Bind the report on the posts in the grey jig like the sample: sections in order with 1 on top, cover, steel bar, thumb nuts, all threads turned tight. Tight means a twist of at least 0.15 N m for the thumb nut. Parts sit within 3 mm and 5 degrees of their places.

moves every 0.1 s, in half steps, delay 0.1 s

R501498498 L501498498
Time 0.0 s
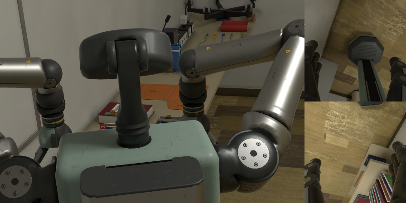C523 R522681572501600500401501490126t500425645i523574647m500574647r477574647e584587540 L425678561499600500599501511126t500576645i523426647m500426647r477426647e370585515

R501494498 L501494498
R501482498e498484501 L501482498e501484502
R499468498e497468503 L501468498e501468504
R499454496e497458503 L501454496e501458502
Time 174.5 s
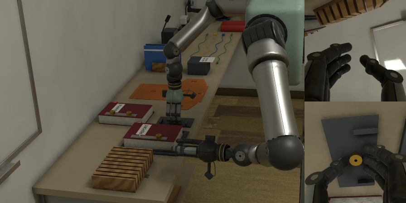C523 R516734767500600500471500404025t500480644i523522646m500522646r477522647e567618798 L510704639411506545456466417015t500518644i523485646m500485646r477485646e578663543

Ri500495500m500495500r500495500
Rt500505498i500498499m500498499r500498499
Rt500516493i500493497m500492497r500493497
Rt500525487i500489495m500487494r500489495
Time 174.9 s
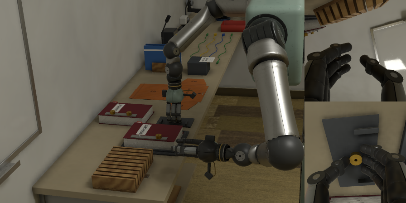C523 R516734767500600500471500404021t500481645i523517646m500519647r477517647e567618798 L510704640411506545456466417015t500518644i523485646m500485646r477485646e578663543

Rt500521490i500491497m500487496
Rt500517492i500494498m500483495r500493498
Rt500512495i500498500m500481495r500498500
Rt500509497m500483496
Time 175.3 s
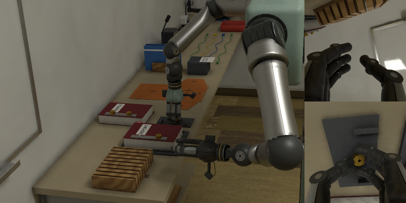C523 R516734767500600500471500404017t500490641i523508642m500524647r477507642e567618798 L510704640411506545456466417015t500518644i523485646m500485646r477485646e578663543

Rt500507498i500501501r500501501
R501496498t500505498i500503501m500485496r500503501
R499472496t500504499i500504502m500487497r500504502
R496442491t500502500i500504502m500488497r500504502
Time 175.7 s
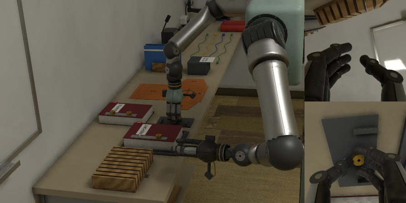C523 R516734767500600500471500404018t500488643i523508643m500523648r477507643e567618798 L510704639411506545456466417015t500518644i523485646m500485646r477485646e578663543

R492420479t500501500i500504502m500489497r500504502e499456504
R483416464t500501500i500503501m500490497r500503501
R466436446t500501500i500503501m500492498r500503501
R450464429t500500499i500503501m500493498r500503501
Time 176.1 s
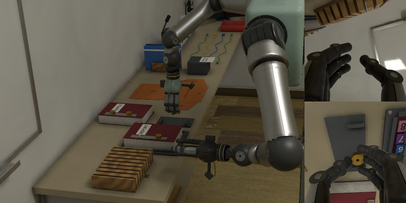C523 R514719763499600500471500404019t500485644i523512645m500521647r477511645e566611798 L510704640411506545456466417015t500518644i523485646m500485646r477485646e578664543

R437486417t500500499i500503501m500494498r500503501
R432496413
R432496413t500503499i500501500m500493498r500501500e422504425
R430496411t500507498i500498499m500492498r500498499e426502418
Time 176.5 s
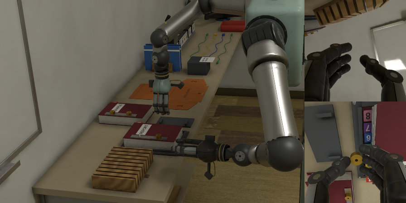C523 R500715746500600500471500404020t500482645i523515646m500520647r477514646e551610787 L510704639411506545456466417015t500518644i523485646m500485646r477485646e578664543

R431496409t500512496i500496498m500490497r500496498e432508413
R432498411t500513495i500495498m500489496r500495498e437510409
R432496413t500511496e446506405
R435496416t500509497i500498500m500488496r500498500
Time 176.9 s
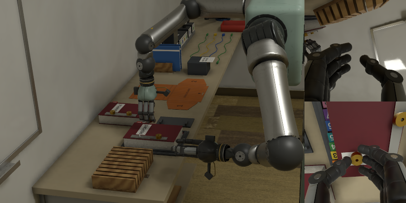C523 R485714727500600500471500404018t500485644i523513645m500520647r477511645e536612768 L510704639411506545456466417015t500518644i523485646m500485646r477485646e578663543

R454500430t500506498i500500501m500489497r500500501
R474502445t500505499i500501501m500490497r500501501
R490502470t500503499i500502501m500491497r500502501
Rt500501500i500503501m500492498r500503501
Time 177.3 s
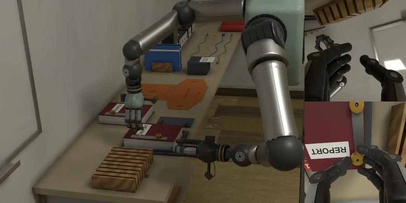C523 R473715711500600501471501404018t500485644i523511645m500521647r477510645e528613750 L510704639411506545456466417015t500518644i523485646m500485646r477485646e578663543

Rt500501500i500503501r500503501
Rt500501500i500503501m500494499r500503501
Rt500501500
Ri500502501m500496499r500502501
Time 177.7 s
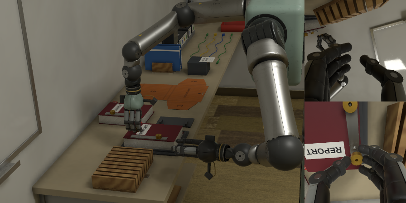C523 R473715710500600500471500404019t500483645i523514646m500520647r477513646e527614749 L510704639411506545456466417015t500518644i523485646m500485646r477485646e578663543

R506500502t500501499i500502500
R508502502t500501499r500502500
R510504501
R512506501
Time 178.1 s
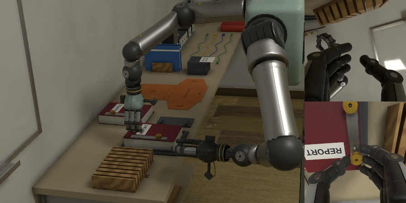C523 R473715710500600500471500404020t500482645i523516646m500520647r477515647e528614750 L510704639411506545456466417015t500518644i523485646m500485646r477485646e578663543

R512506501t500504499i500499500m500494499r500499500
R510506501t500508497i500497499m500493498r500497499
R508508502t500510497i500496499m500492498r500496499
R506510502t500508497i500497499
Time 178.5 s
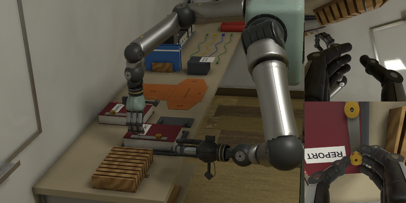C523 R475717710500600500471500404019t500483645i523516646m500519647r477515646e528615751 L510704639411506545456466417015t500518644i523485646m500485646r477485646e578663543

R504510501t500506498m500493498
R502508501t500503499i500501500r500501500
R502508501t500502500m500494498
R502508501t500501500i500502501r500502501
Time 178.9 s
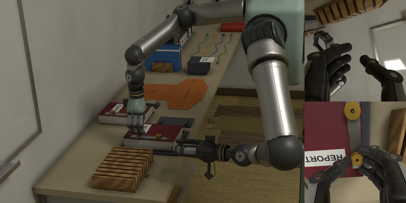C523 R476719710500600500471500404018t500485645i523513645m500520648r477512645e528616751 L510704639411506545456466417015t500518644i523485646m500485646r477485646e578663543

Rt500501500i500502501
Rt500502499m500496499r500502501
Rm500497499
Rt500502499
Ri500501500
hold
R504500501t500504499
Rt500505498i500499500m500496499r500499500
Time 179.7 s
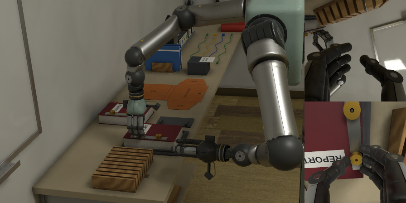C523 R476720710500600500471500404019t500483645i523516646m500520647r477515646e528617750 L510704639411506545456466417015t500518644i523485646m500485646r477485646e578663543

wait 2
R502500501498548499500t500503499m500497500
R501500498498596499500t500501500i500501500m500499500e501524498
R501500498499616498500t500499500m500501500r500501500
R501500498501618498500i500501500m500500499
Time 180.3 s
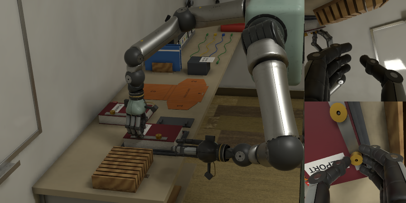C523 R476721710500600500440500420019t500483645i523515646m500520647r477514646e529620751 L510704639411506545456466417015t500518644i523485646m500485646r477485646e578663543

R502500499500618500500m500501500
R502498499500616500500t500500499i500501500m500501500r500502500e508524502
R501498498498616499500t500498499i500503500m500504500r500504500
R500498500500602500500t500496499i500504500m500504500r500505500
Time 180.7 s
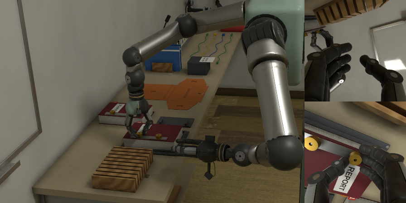C523 R476721710500600500400500494023t500480645i523516646m500520647r477515646e530626751 L510704639411506545456466417015t500518644i523485646m500485646r477485646e578663543

R502498501500520500500m500503500e495488496
R501498502500430500500t500497500m500501500
R501496502499388502500i500502500m500499500r500502500e489464495
R502498499499382502500t500499500m500498500r500502500
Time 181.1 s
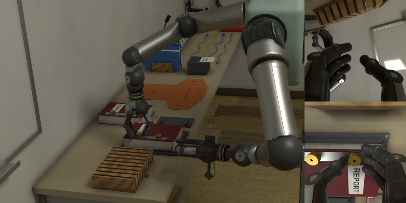C523 R475721710500600500400500510029t500477645i523520646m500524647r477520646e530625751 L510704639411506545456466417015t500518644i523485646m500485646r477485646e578663543

R502498501499380502500
R502498501499382502500t500501500e492470491
R502498501499384502500t500501500
R503498503501384502500
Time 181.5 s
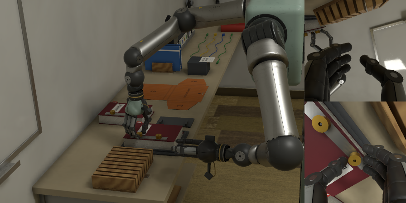C523 R475721709500600500429500429028t500476645i523521646m500522647r477521647e528618750 L510704639411506545456466417015t500518644i523485646m500485646r477485646e578663543

R503498503501386502500
R502498501499384502500
R502498501500382500500
R504498501500380500500
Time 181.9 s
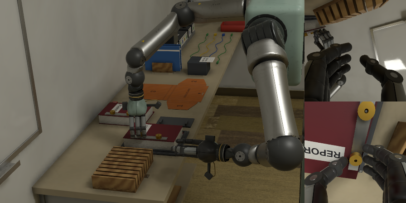C523 R475721710500600500508500400027t500477645i523521646m500522647r477522647e527612748 L510704639411506545456466417015t500518644i523485646m500485646r477485646e578663543

R502498501499380502500
R502498501499380502500e494466477
R504498501499382502500
R502498501499384502500
